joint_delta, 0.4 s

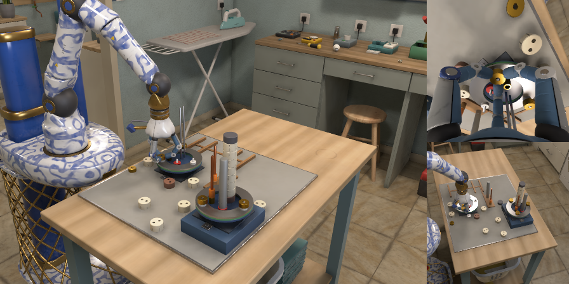R joints -16 14 5 125 -2 41 -85, 395 121 891, 0 -1 -100, -29 96 -1, 20, tips 0 -18 132, 16 9 132, -15 9 132. Torso joints 487. Base. Camera 1227 -717 1538, -53 72 -45, 80 60 1

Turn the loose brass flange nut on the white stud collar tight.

R471499466499516502702485t500511492i484490487m516491488 B500500500
